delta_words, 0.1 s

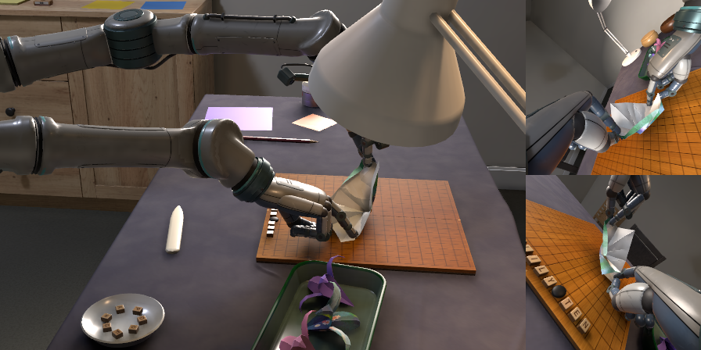R 73 511 857, 22 97 -6, 97 -21 14, 0, tips 33 78 94, 29 112 115, 5 29 74, -8 26 69, -19 29 64. L 167 424 981, 17 97 -18, -45 24 86, 0, tips 8 -42 123, 18 -46 118, 6 -34 71, -8 -28 65, -17 -31 57. Camera 1255, 0 42 91, 100 0 0

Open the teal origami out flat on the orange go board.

R down 1 tipaway 0t499500500i500498501m500500500r500500499l500500501 L right 5 down 3 away 12 tipnear 3 cw 4 tipright 4 open 1t509477490i503513494m500501498r500500499l500500501
